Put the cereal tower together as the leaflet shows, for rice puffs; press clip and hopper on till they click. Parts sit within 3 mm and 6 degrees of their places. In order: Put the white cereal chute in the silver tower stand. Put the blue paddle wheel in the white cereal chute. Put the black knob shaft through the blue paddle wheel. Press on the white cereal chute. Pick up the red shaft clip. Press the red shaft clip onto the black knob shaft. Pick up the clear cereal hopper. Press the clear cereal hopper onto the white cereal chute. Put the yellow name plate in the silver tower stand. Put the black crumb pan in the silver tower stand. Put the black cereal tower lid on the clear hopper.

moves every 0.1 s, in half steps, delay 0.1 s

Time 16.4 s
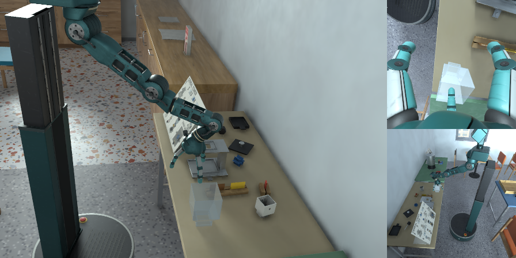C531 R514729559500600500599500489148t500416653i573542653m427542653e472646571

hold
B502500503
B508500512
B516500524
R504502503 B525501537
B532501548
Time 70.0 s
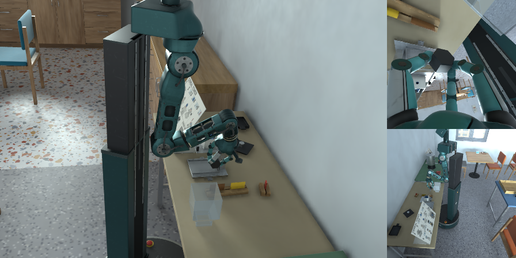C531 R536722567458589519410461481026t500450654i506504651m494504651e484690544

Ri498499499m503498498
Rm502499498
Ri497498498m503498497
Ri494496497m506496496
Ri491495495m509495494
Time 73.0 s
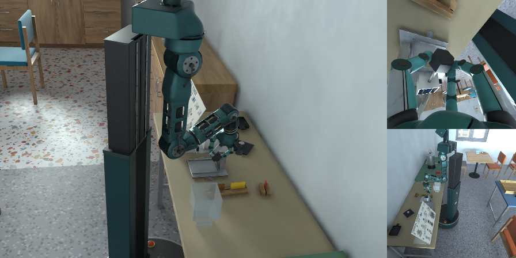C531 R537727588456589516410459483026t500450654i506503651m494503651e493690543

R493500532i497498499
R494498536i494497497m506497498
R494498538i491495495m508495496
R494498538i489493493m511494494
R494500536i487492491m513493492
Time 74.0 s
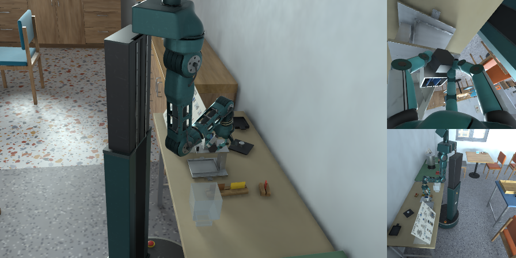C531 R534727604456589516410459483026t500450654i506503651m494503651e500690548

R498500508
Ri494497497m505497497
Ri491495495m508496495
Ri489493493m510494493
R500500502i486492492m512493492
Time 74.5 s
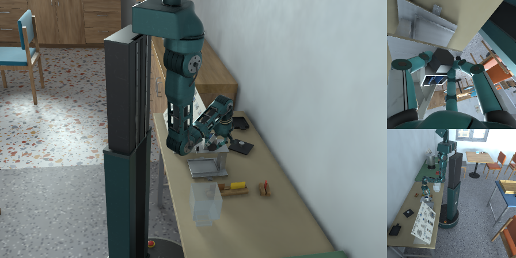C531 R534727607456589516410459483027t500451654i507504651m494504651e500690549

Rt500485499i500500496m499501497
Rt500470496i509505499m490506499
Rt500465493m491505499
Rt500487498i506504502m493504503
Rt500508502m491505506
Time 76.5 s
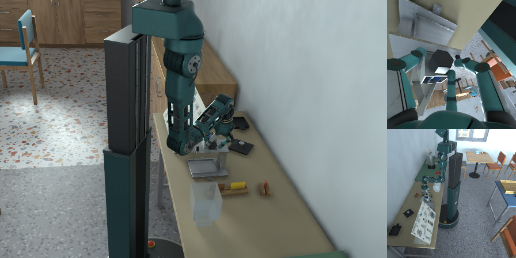C531 R534725607456588517410459483050t500436653i514508651m483510654e501690549

R514452493m506496497
R512460496t500501500i500500501m503498497
R506474496t500502500m500500499
Rm498501500
hold
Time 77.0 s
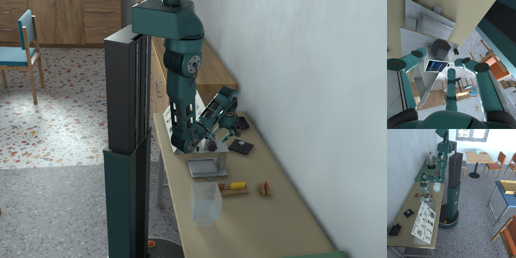C531 R537715605457589517410459483046t500437653i514508652m488507652e505690553

Rt500501500
R500500500
R504502498500504500500t500508500i510506500m490506500
R512506492498508500500t500513500
R525514479496516500500t500513500
R542524462494528500500t500512500i503502500
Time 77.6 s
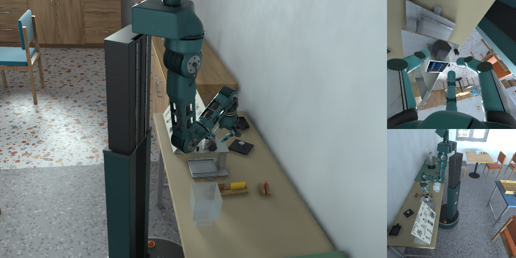C531 R538716605457589517410459486051t500446653i520512652m480512652e505690553

R560534447492538498500t500512500
R573542439492546498500t500513500
R579546435490550498500t500513500
R579546433490552498500t500505499i497498499m503498499
R577544435490550496500t500512496i484491493m516491493
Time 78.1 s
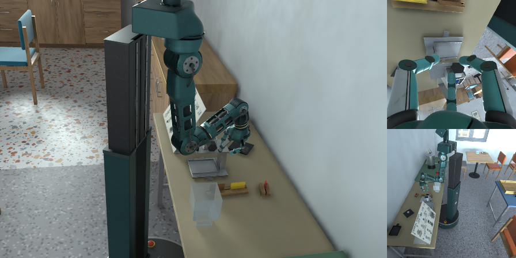C531 R551724593463590524410459515044t500464653i523513652m477514652e505690550

R570540441490544496500t500505500i501500500m499500500
R556532454490536496500t500507499i495497498m505497498
R539522470494524498500t500499501i509505503m492505503
R521512483496514498500t500499501
Rt500498501
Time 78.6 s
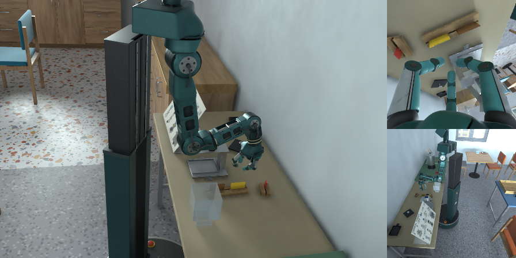C531 R570734579475592530424462552027t500475651i517510650m483510650e510689550

R502500498
hold
hold
B501500504
B502500517
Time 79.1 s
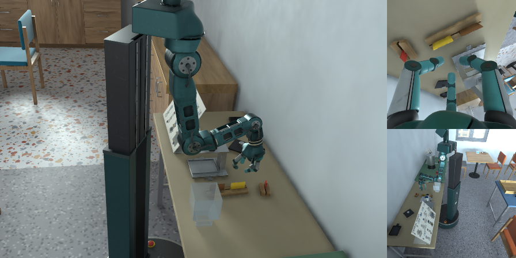C531 R571735578476593529425463555037t500473652i523514652m477513652e510689550

R500500502 B504500536
B506500551
B507500556
B506500550
B505500536
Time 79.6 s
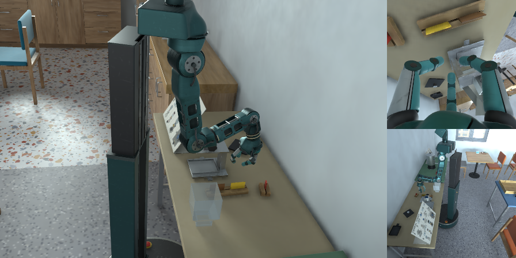C531 R569735591472593526418463543037t500473652i523514652m477513652e512689554

hold
hold
hold
hold
hold
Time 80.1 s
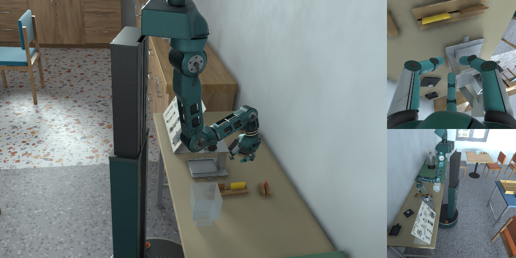C531 R567735594471593524416463539037t500473652i523514652m477513652e513689556

hold
R509504497498504498500
R521508493494510497500
R540514488489518494500
R557520484485526490500
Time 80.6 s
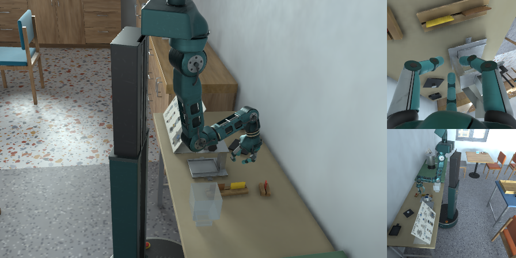C531 R571736593473594523417466544037t500473652i523514652m477513652e514689556

R574528481482534487500
R584532478478538485500
R588534477476540484500
R586532477476538484500
R580528478478536485500
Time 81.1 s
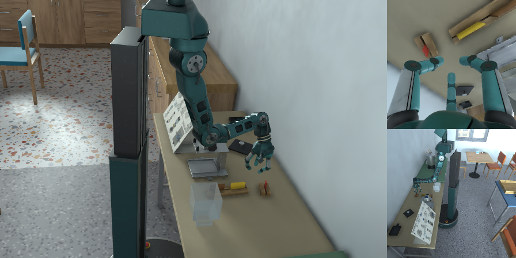C531 R589743588489598513431483570037t500473652i523514652m477513652e525686562

R567524482482532487500
R548518487487522490500
R529512492493514495500
R515506496496506497500
R504500499498502498500
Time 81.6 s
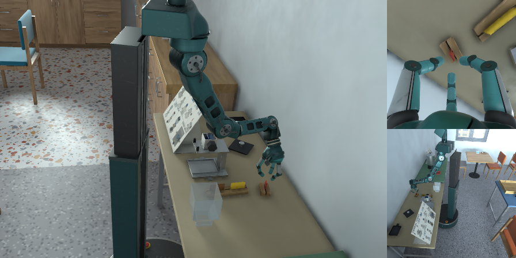C531 R605749584499600501450499586037t500473652i523514652m477513652e539679568

hold
hold
R498506500t500502500i498499500m502499500
R498512500t500505500i497498500m504498500
R498518500i496498500
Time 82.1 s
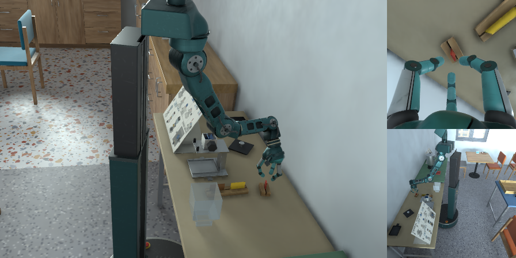C531 R605750584500600500450500587035t500475652i523513652m478513652e539679569

R500522502t500504500i496498500m504498500
R498530500500498500500t500504500i496498500m504498500
R498534500t500504500i496498500m504498500
R500528500t500504500i496498500m504498500
R502518500t500504500i496498500m504498500
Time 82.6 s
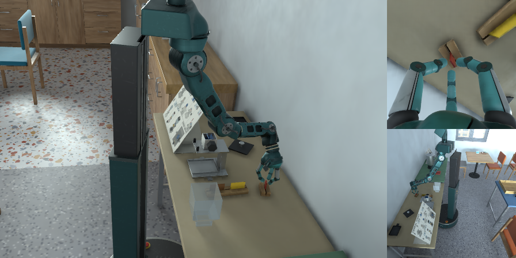C531 R605756584500600500449500586023t500481652i518510652m483510652e541678569

Rt500504500i496498500m504498500
Rt500504500i496498500m504498500
Rt500504500i496498500m504498500
Rt500504500i496498500m504498500
Rt500505500i496498500m504498500
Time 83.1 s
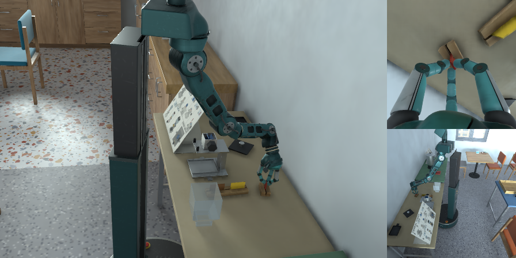C531 R605758584500600500449500586010t500487652i512507652m489507652e542677570

Rt500505500i500500499m505497500
Rt500499500m505497500
R500498500t500500499i498499499
R500494500t500514492i481489489m517490488
R500484500t500527483i467481474m530483472
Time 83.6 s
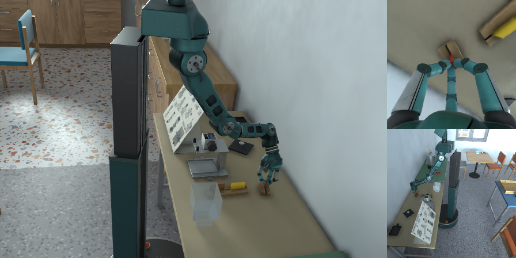C531 R605758584500600500449500586004t500490652i512507653m493504653e542677570

R498472502t500534474i459477459m538478457
R493458505500496500500t500532475i460477460m537479459
R484446510500488500500
R467438519500476500500
R451436531500466500500
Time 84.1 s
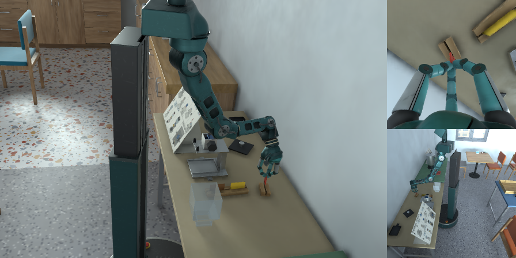C531 R603748585500600500444500583000t500494651i510506652m495503652e537680568

R435438543500456500500
R426442550500448502500
R421444553500444502500
R424444551500444502500
R424442551500446500500
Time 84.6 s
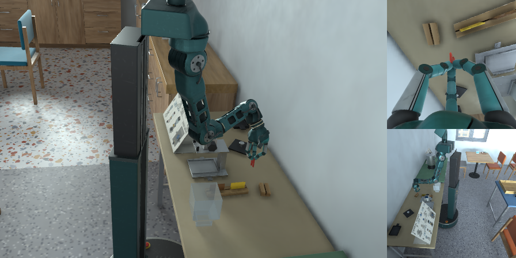C531 R585732597500600500415500553000t500494651i510506652m495503652e521686565

R423442553500446502500
R423444553500444502500
R424444551502444502500
R424444551502446502500
R424444551500446502500
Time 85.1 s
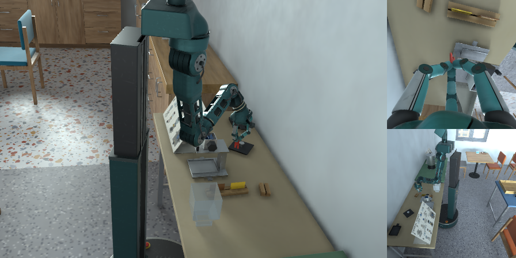C531 R565717610501600500400501506000t500494651i510506652m495503652e512688563

R421448553500444502500
R421456555500442502500
R421476555500442502500
R421496555502444502500
R430518548502452502500
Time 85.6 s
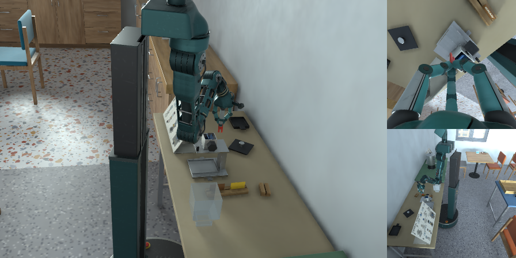C531 R545707624501600499410500456000t500494651i510505652m495503652e509688567

R446530538502462500500
R464532523502474500500
R480526513502486502500
R491516505500494502500
R498506502
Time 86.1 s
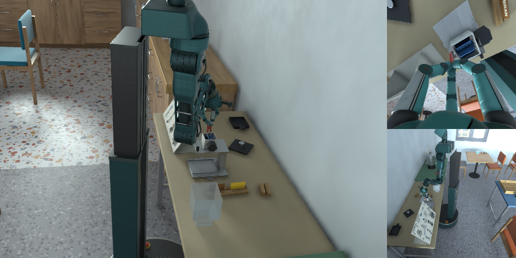C531 R534713631500600500424500435000t500494651i510505652m495503652e505689564

hold
hold
R500500500500500502500
R498504500499500504500
R498506498497500506500
R496508497497500506500
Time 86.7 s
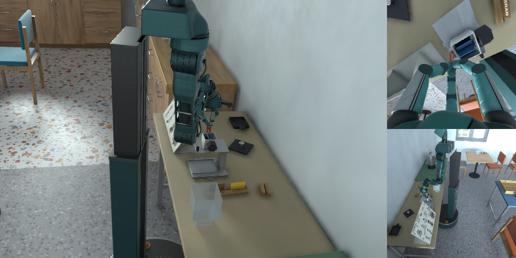C531 R533714631499600500425499434000t500494651i510505652m495503652e505689565

R498512500
R498518500500500502500
R500518498
R500514498
R500510500
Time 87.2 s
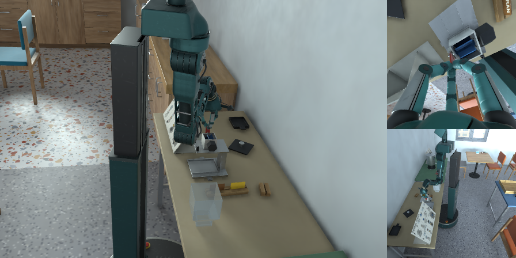C531 R533717631496600498425496434000t500494651i510506652m495503652e505689564

R500508502
R500506502
R500504502
R500504502
R500504502
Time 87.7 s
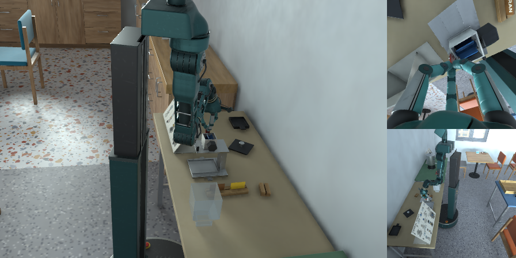C531 R533719631496600498425496434000t500494651i510505652m495503652e505689563

R500506502
R500508500
R500508498
R500508498
hold
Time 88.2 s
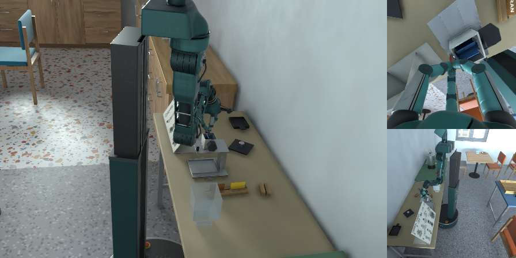C531 R533721631496600498425496434000t500494651i510505652m495503652e505689562

hold
R500504500496500499500
R500508502492500499500
R499514504490500499500
R497518504488500498500
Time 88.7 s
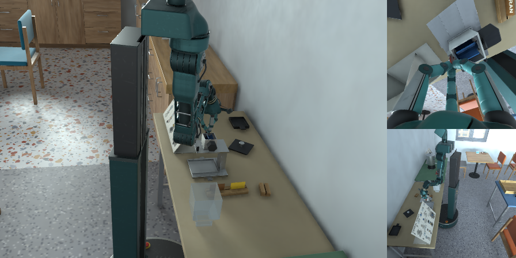C531 R533722631496600496425495434000t500494651i510506651m495503652e505689563

R498520502488500498500
hold
R499510494500500502500i461478461
R500504490508500503500
R501500490512500504500
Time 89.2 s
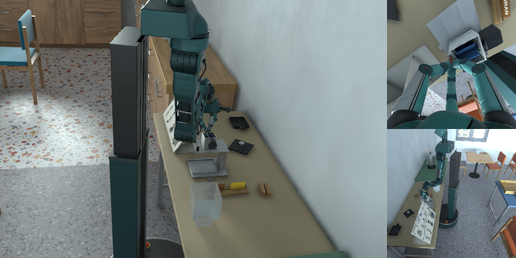C531 R533722632498600491425492435000t500494651i509505651m495503651e506688567

R500496490512500504500
R499496494
hold
hold
R500498502
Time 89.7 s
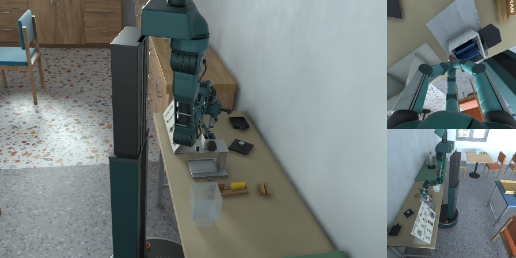C531 R533722631495600498425495434000t500494651i510506651m495503651e505689562

R500496500
R500494500
hold
hold
hold
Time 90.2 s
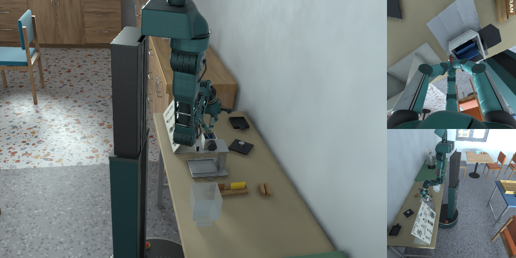C531 R533721631495600498425495434000t500494651i510506651m495503651e505689562

R500500500
R500502500
R500504500
R498504500
hold
hold
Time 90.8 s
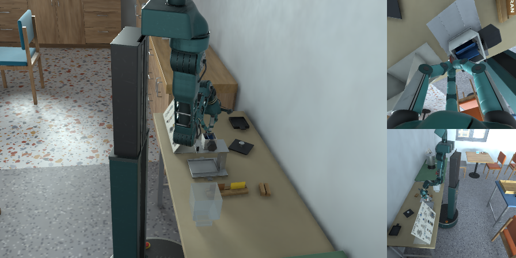C531 R533722631495600498425495434000t500494651i510506651m495503651e505689562

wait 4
R498502500
hold
hold
R498500500t500527479i464479466m533481465
R498498500t500513490i478487483m519489483
R498494500t500495500i498499498m498501498
R500488500t500488502i506503501m490506501
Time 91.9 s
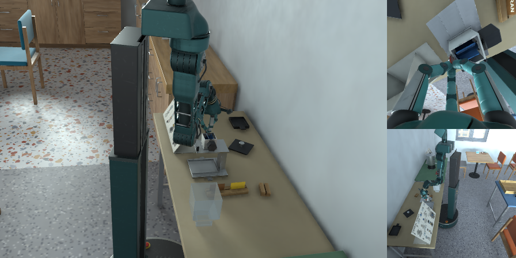C531 R533722631495600498425495434000t500494651i510506651m495503651e505689562

R500474500t500488503i506504501m489506502
R500466500t500491502i505503501m490506502
R500470500t500498501i502501501m496502501
R502480500t500501500
R500490500m501499500
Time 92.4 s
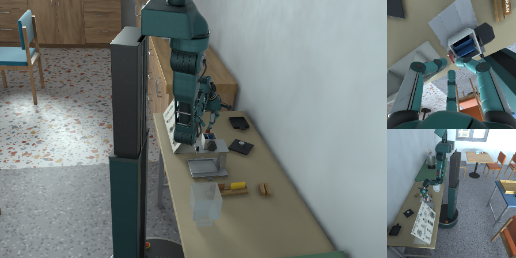C531 R532716631496600498425495434022t500481653i516509653m483510653e506689564

R500496500
hold
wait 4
R502500500
hold
hold
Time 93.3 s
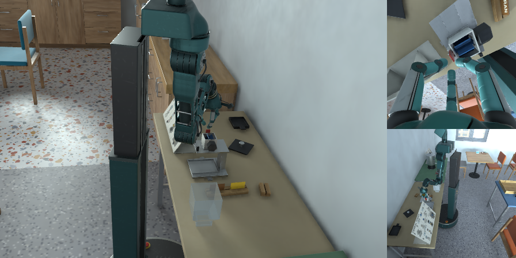C531 R533714631495600498425495434020t500482653i516509653m484509653e506689565

hold
R505498491500508500500t500495500i504502500m496502500
R511494477500516498500t500489500i509505500m491505500
R521490455498530498500t500485500i513507500m487508500
R530488436498544498500t500483500i515509500m485509500
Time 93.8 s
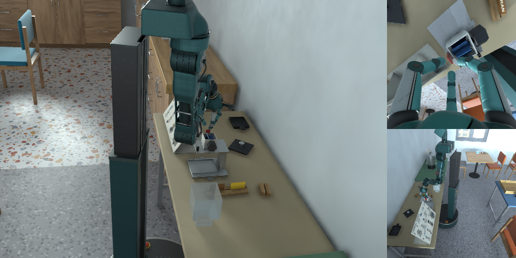C531 R534714629496600498421496438029t500477653i519511653m481511652e506689564

R538490419498556498500t500483500i516509500m484509500
R545492406497562495500t500483500i516509500m484509500
R543496399495568495500t500483500i516509500m484509500
R539502399495568495500t500483500i516509500m484509500
R536510398495568495500t500483499i516509499m484509499
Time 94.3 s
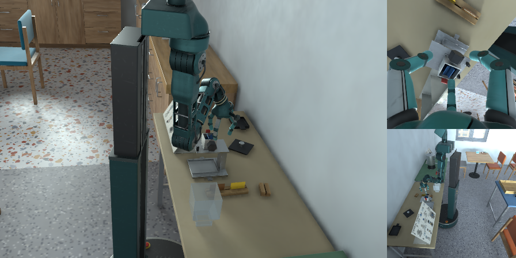C531 R544712608498600499401497484083t500449653i543525653m457525653e504690556

R532514396495570495500t500483499i516509499m484509499
R526514395497570495500t500484500i516509499m484509500
R520516394497570495500t500485500i514508500m486508500
R514518393495568495500t500492500
R510518390495568495500t500496500i503502500
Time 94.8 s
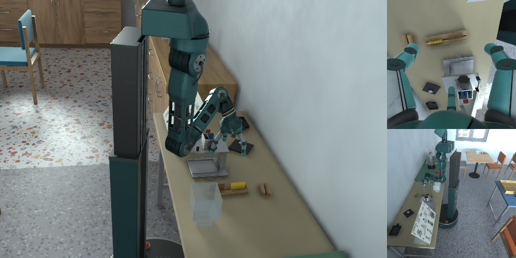C531 R552715581500600497410501544141t500422653i568539653m432539653e499690546

R504518391495568493500
R500518391495568493500
R494518392495566495500
R492516392495566495500
R491516402494562497500
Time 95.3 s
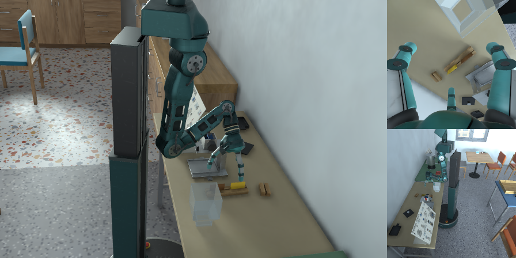C531 R552720550501600494458506590148t500418653i571541653m428541652e490690543

R490514416496554499500
R495510441496538499500
R497506463498524500500
R498502484498512500500
R499502494
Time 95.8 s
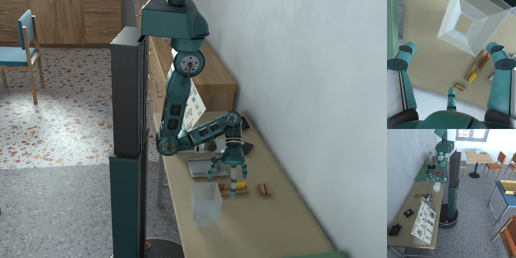C531 R551722533500600492493507599148t500418653i571541653m428541652e488689546

hold
R500500500
B500500501
B500500508
B500500522
B500500538
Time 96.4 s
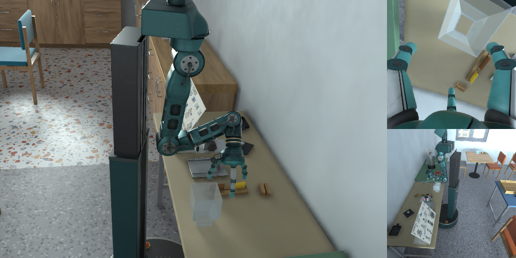C531 R551722533500600492493508599148t500418653i571541653m428541652e488689547

R500500502 B500500552
B500500563
R500500502 B500500571
B500500575
B500500575
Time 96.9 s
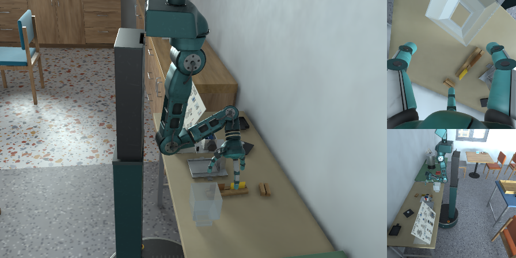C531 R552722547502600492474508596148t500418653i571541653m428541652e489689548

R500500500500498500500 B500500571
B501500564
B501500554
B500500541
B500500526
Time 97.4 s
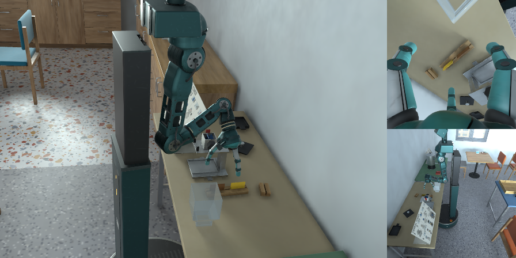C531 R551722565504600492451508587148t500418653i571541653m428541652e489689550

R500500497500502500500 B499500510
B491500500
B477500496
B461500493
B449500491
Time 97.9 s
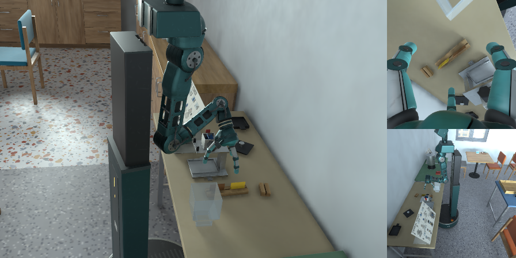C531 R548723566503600492448508585148t500418653i571541653m428541652e485689549

B442501490
B441501491
B445501493
B453500496
B466500496
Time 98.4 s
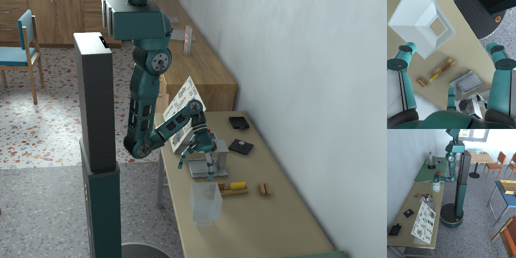C531 R520722553504600493450508586148t500418653i571541653m428541652e459689538

B482500498
hold
hold
hold
hold
